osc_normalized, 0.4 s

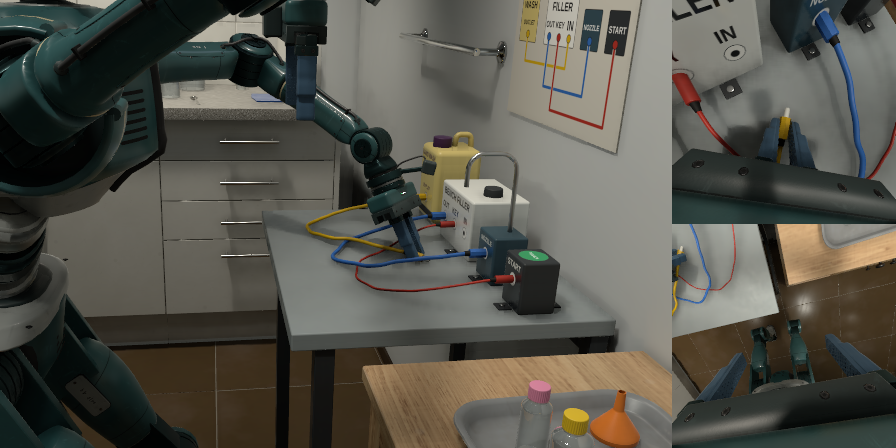R 336 -107 328, 0 0 -100, 0 -100 0, 110. L 589 186 17, 36 -32 -88, -65 -76 1, 14. Base. Camera 229 -967 452, 17 94 -31, 98 -17 4

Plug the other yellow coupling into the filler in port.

[0.000, 0.000, 0.000, 0.000, 0.000, 0.000, -1.00, 0.035, 0.002, 0.205, -0.010, -0.020, 0.215, 1.00, 0.000, 0.000, 0.000]
